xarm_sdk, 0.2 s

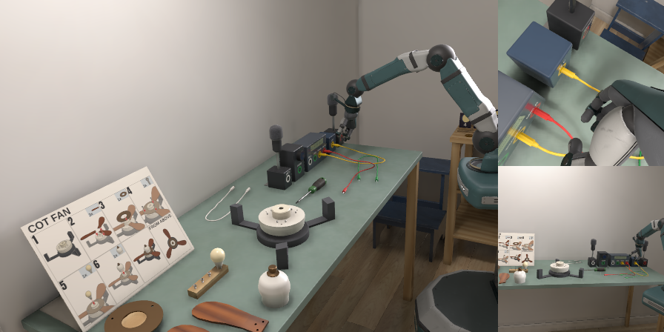R 605 -205 97, 43 46 -77, -30 -73 -61, 16, tips 17 25 107, 17 69 108, 6 45 71. Base. Camera 463 1680 746, 27 -89 -37, -96 -25 -10
arm.set_servo_cartesian([605.0, -204.6, 97.3, -141.8, -10.2, -30.5])
arm.set_gripper_position(146)
arm.move_thumb(16.9, 25.4, 106.9)
arm.move_index(17.1, 68.8, 107.8)
arm.move_middle(6.3, 44.9, 70.8)
base.move(0.0, 0.0, 0.0)

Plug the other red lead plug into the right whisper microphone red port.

arm.set_servo_cartesian([604.4, -203.6, 97.3, -141.9, -9.9, -30.0])
arm.set_gripper_position(139)
arm.move_thumb(17.0, 25.7, 106.8)
arm.move_index(16.5, 69.0, 107.9)
arm.move_middle(6.3, 43.9, 74.1)
